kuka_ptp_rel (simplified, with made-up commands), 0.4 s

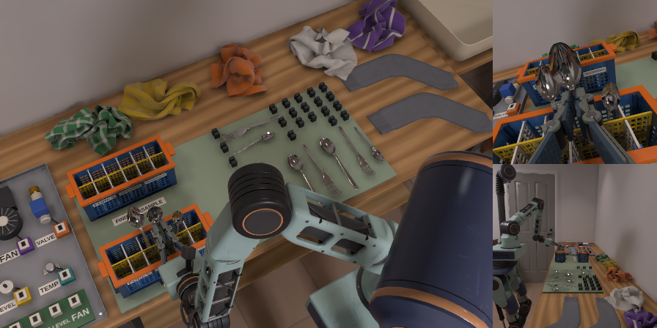R joints -54 50 20 121 -109 82 -16, 413 369 996, 95 -1 -33, -1 -100 1, 5. Torso joints 431. Base. Camera -107 456 2134, 44 -27 -86, -49 -87 2

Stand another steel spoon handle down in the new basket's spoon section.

PTP_REL {A1 -0.60, A2 3.03, A3 -0.84, A4 -1.24, A5 -0.98, A6 0.50, A7 1.71}
GRIP(0.0)
